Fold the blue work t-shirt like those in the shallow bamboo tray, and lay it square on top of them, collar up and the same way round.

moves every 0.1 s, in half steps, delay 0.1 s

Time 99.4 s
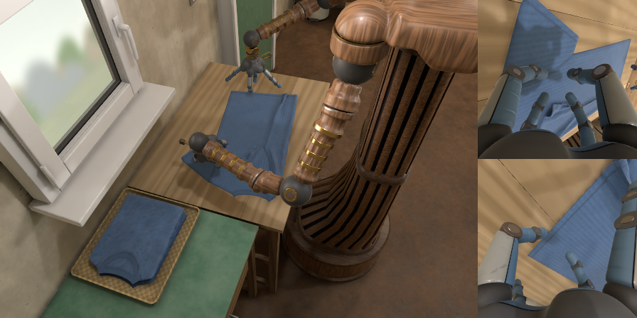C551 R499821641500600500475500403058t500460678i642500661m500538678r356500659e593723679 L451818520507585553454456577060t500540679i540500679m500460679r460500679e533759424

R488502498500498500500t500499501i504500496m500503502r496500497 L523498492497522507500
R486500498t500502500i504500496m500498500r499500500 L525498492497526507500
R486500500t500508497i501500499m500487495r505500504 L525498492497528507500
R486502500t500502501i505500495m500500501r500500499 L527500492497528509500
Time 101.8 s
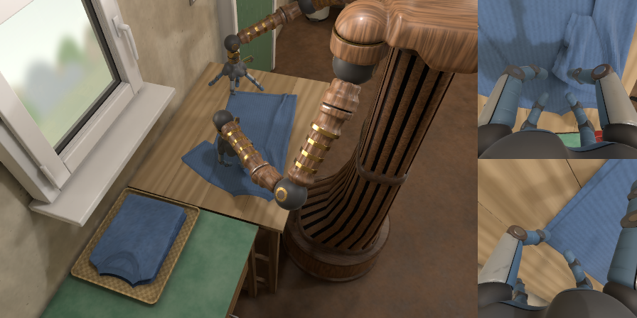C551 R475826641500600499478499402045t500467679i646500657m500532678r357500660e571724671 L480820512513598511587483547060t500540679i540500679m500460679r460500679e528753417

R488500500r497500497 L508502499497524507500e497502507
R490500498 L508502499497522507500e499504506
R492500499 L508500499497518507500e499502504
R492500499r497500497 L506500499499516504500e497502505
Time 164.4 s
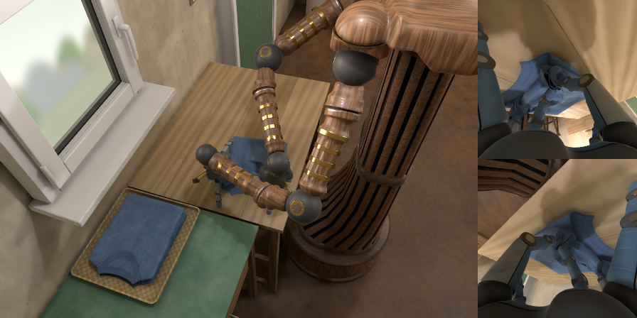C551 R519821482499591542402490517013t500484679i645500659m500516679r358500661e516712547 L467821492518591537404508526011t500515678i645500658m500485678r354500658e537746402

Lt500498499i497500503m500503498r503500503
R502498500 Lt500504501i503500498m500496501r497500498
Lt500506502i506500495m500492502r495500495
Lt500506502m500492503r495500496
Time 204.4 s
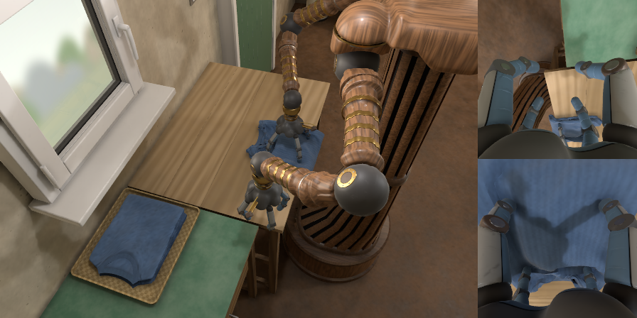C551 R539833543499600501408499460196t500390680i610500679m500609679r390500679e547736643 L506795426500600500404500471101t500560679i560500679m500440679r440500679e555663359

R504472501t500501499e488488502
R502460502t500502500i497500500m500498500r502500500
R500448502500500500500t500508502i489500503m500489503r511500503
R500440502t500515504i478500505m500477505r523500505
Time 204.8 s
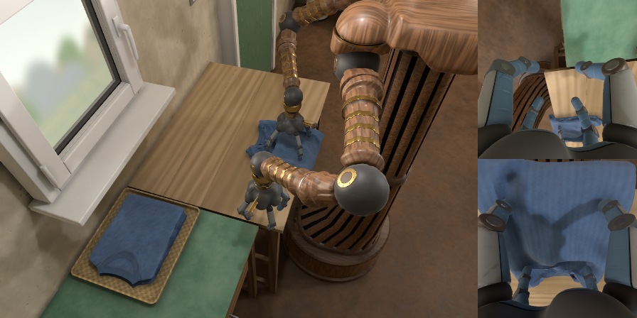C551 R539828543498600500408498460196t500392679i608500679m500608679r392500679e546734644 L506795426500600500404500471101t500560679i560500679m500440679r440500679e555663359

R500432502t500502500i500501500m499500500r500501500
R499426506t500504501i493500501m500493501r507500501
R496418511t500493497i509500496m500509496r491500496e484468513
R494416513t500500498i503500497m500503497r497500497e482464513
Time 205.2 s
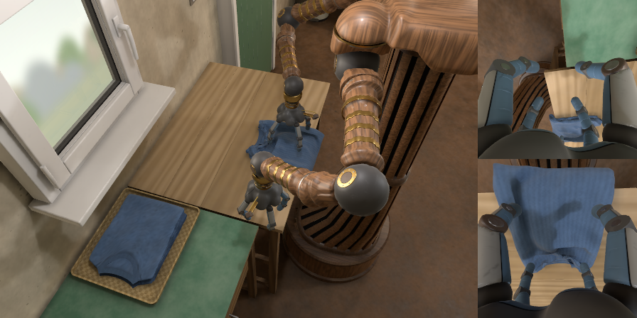C551 R539813544498600500408498460179t500399681i598500682m500598682r402500682e544730647 L506795426500600500404500471101t500560679i560500679m500440679r440500679e555662359

R494422513t500501498i503500497m500503497r497500497e484468513
R496430511t500509501i492500501m500493501r507500501
R498440510t500520502i474500503m500474503r526500503
R499448508t500505500i497500500m500497500r503500500
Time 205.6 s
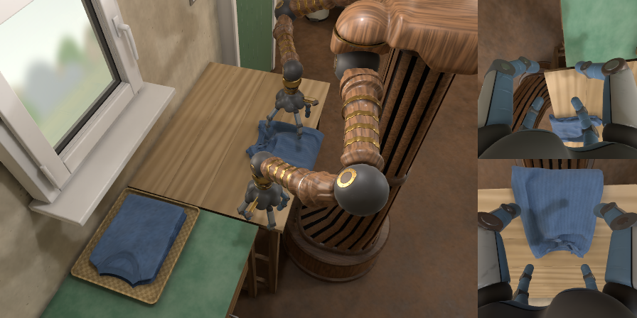C551 R537796546498600500408498460177t500401679i598500679m500598679r402500679e541723650 L506795426500600500404500471101t500560679i560500679m500440679r440500679e555663359

R499456506i502500498m500502498r498500498
R499460504t500495500i501500499m500501499r499500499
R501466506t500511501i478500500m500479500r521500500
R501474504t500502499i500500499m500500499r500500499
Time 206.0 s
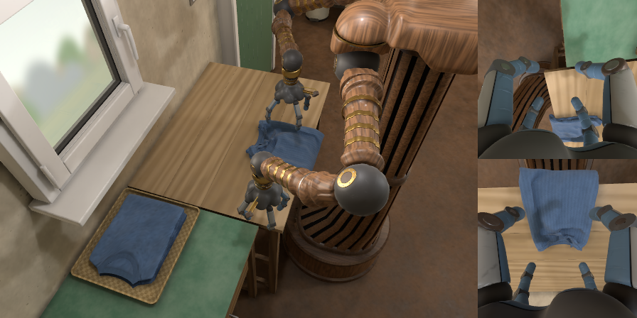C551 R536786548498600500408499460164t500407680i591500680m500591680r409500680e540719651 L506795426500600500404500471101t500560679i560500679m500440679r440500679e555662359

R503486504
hold
hold
Ri502500500m500502500
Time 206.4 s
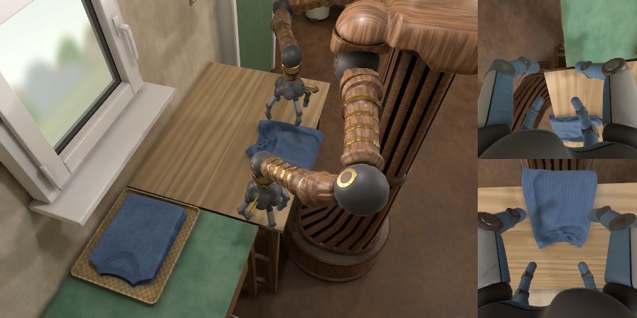C551 R536782548498600500408499460160t500410679i589500679m500589679r411500679e539718652 L506795426500600500404500471101t500560679i560500679m500440679r440500679e555662359

E499500
E487498
E464495
E435492
E405488
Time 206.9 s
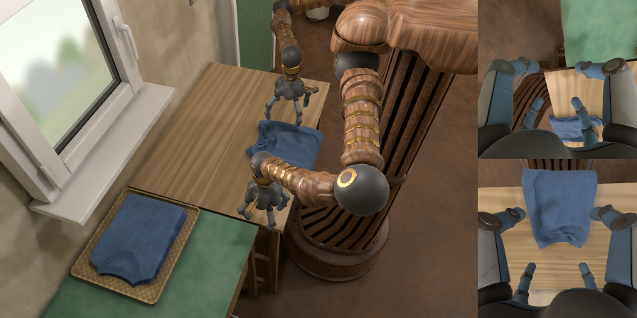C551 R536782548498600501408499460162t500409679i591500679m500591679r409500679e539718651 L506795426500600500404500471101t500560679i560500679m500440679r440500679e555662359

E379484
R503498501 E358481
E344480
E337479
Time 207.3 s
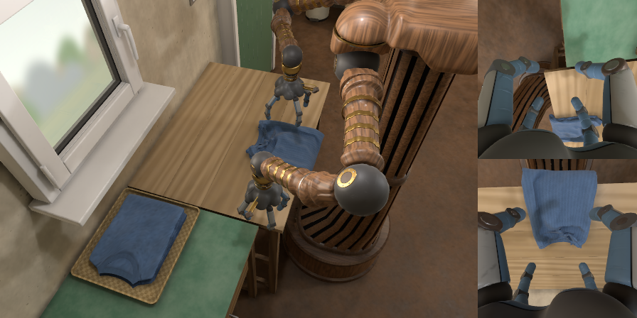C551 R536782548498600501408499460162t500409679i591500679m500591679r409500679e539718651 L506795426500600500404500471101t500560679i560500679m500440679r440500679e555662359

E339479
E349480
E366483
E390486
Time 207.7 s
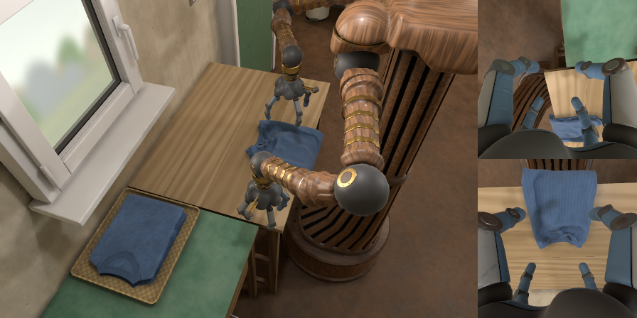C551 R536782548498600501408499460162t500409679i591500679m500591679r409500679e539718651 L506795426500600500404500471101t500560679i560500679m500440679r440500679e555662359

E419490
E452494
hold
hold
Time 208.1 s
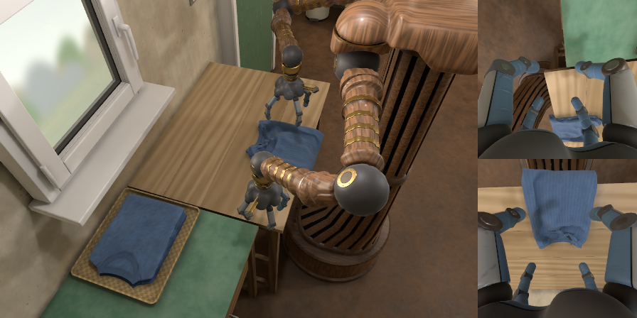C551 R536782548498600501408499460162t500409679i591500679m500591679r409500679e539718651 L506795426500600500404500471101t500560679i560500679m500440679r440500679e555662359

hold
hold
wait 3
E510499
E531498
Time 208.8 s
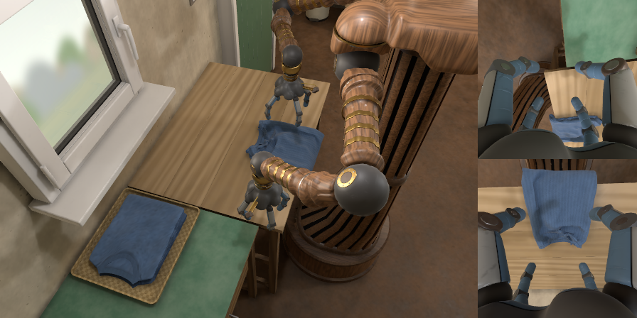C551 R536782548498600501408499460162t500409679i591500679m500591679r409500679e539718651 L506795426500600500404500471101t500560679i560500679m500440679r440500679e555662359

E559496
E589495
E616493
E638492
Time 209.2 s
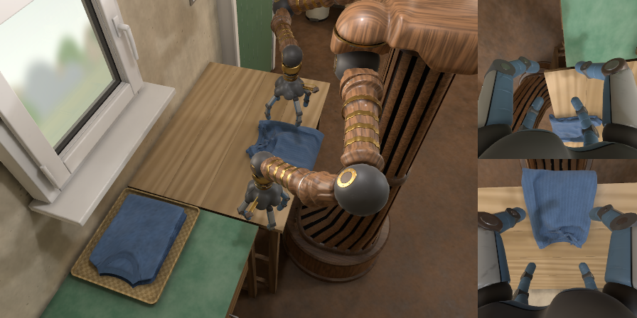C551 R536782548498600501408499460162t500409679i591500679m500591679r409500679e539718651 L506795426500600500404500471101t500560679i560500679m500440679r440500679e555662359

E654491
E664491
E667491
E664491
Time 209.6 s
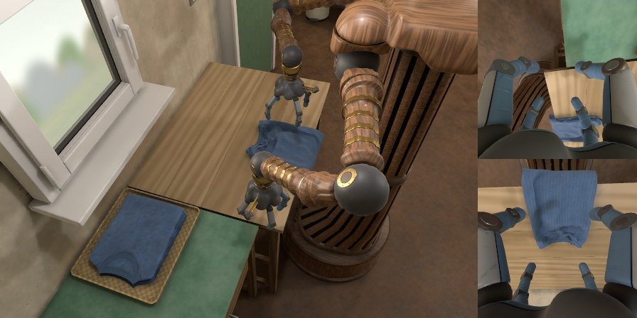C551 R536782548498600501408499460162t500409679i591500679m500591679r409500679e539718651 L506795426500600500404500471101t500560679i560500679m500440679r440500679e555662359

E653491
E635492
E611494
E583495
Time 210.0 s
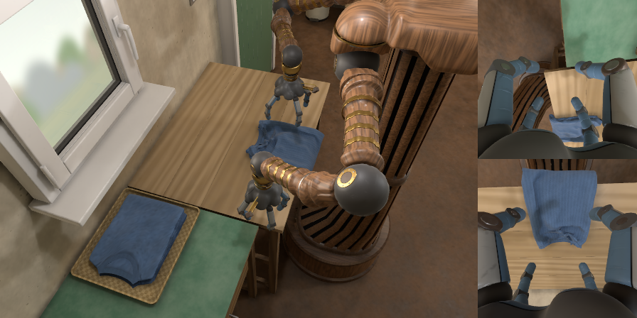C551 R536782548498600501408499460162t500409679i591500679m500591679r409500679e539718651 L506795426500600500404500471101t500560679i560500679m500440679r440500679e555662359

E552497
hold
hold
hold
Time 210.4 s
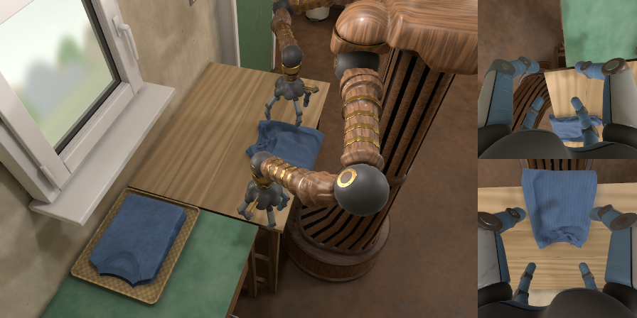C551 R536782548498600501408499460162t500409679i591500679m500591679r409500679e539718651 L506795426500600500404500471101t500560679i560500679m500440679r440500679e555662359

hold
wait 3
B498499500
B492496500
B485493500
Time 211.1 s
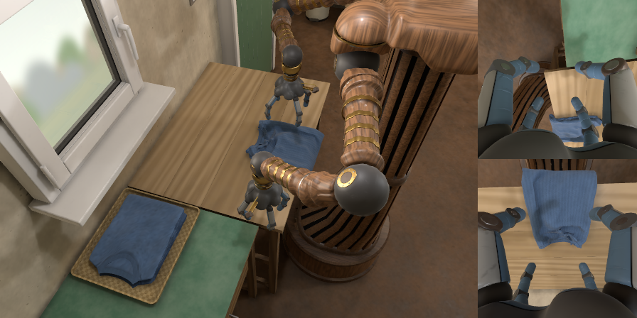C551 R536782548498600501408499460162t500409679i591500679m500591679r409500679e539718651 L506795426500600500404500471101t500560679i560500679m500440679r440500679e556662359

B477490500
B470487500
B463483500
B458481500
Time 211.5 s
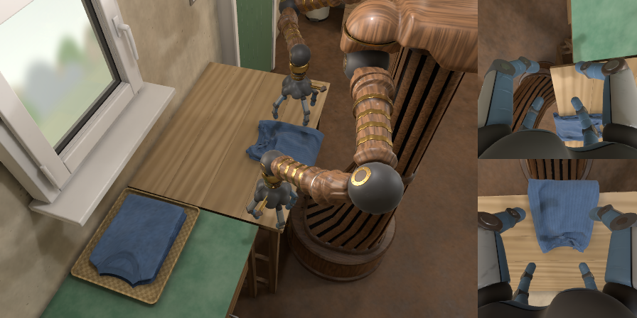C551 R546782549499600501408499460162t500409679i591500679m500591679r409500679e549718653 L516795428501600500404500471101t500560679i560500679m500440679r440500679e566662360

B453479500
B448477499
B444474499
B441473500
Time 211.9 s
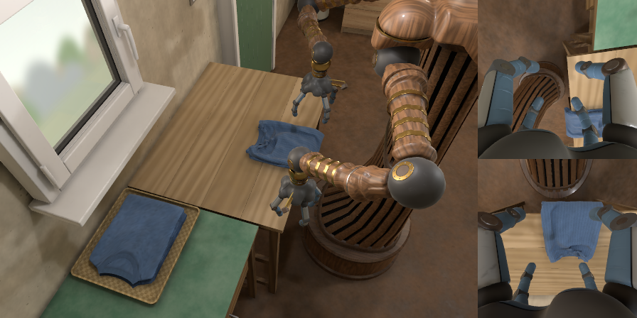C551 R569782552498600501408499460162t500409679i591500679m500591679r409500679e572718655 L538795430500600500404500471101t500560679i560500679m500440679r440500679e588662363

B439472500
B437471500
B435471499
B435471500
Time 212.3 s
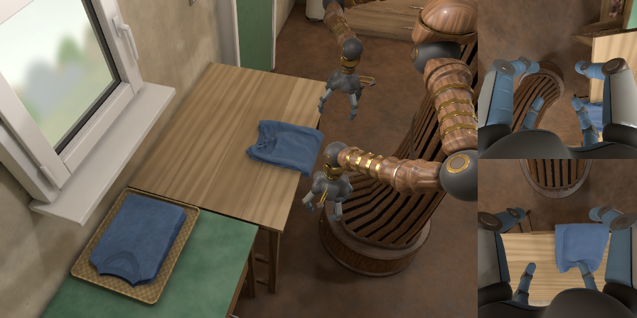C551 R598782556498600501408499460162t500409679i591500679m500591679r409500679e601718659 L567795434500600500404500471101t500560679i560500679m500440679r440500679e617662366

B437472500
B439472500
B441474499
B445475499
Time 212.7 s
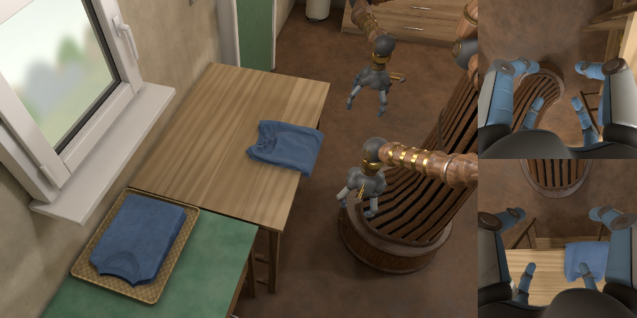C551 R629782559498600501408499460162t500409679i591500679m500591679r409500679e631718662 L598795437500600500404500471101t500560679i560500679m500440679r440500679e647662370

B449477500
B453479500
B459481500
B465484500
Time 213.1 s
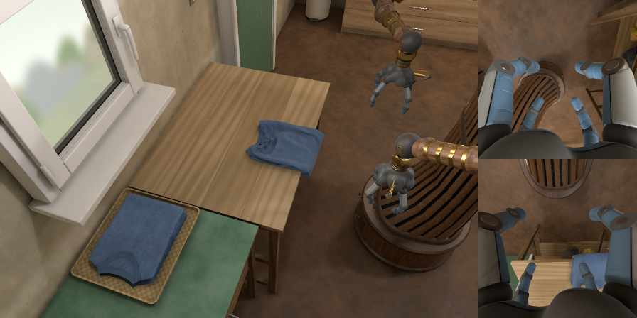C551 R653782562498600501408499460162t500409679i591500679m500591679r409500679e656718665 L622795440500600500404500471101t500560679i560500679m500440679r440500679e671663373

B471487500
B478490500
B486493500
B493497500
